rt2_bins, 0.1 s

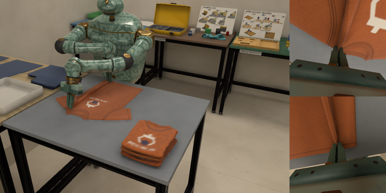R 346 92 23, -1 0 -100, -1 -100 0, 3. L 730 91 24, 30 0 -95, 1 100 0, 4. Base. Camera 1633 915 686, -81 -36 -45, -42 91 3

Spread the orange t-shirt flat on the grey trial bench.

0 128 128 132 128 128 129 250 128 128 132 127 128 129 253 128 128 128
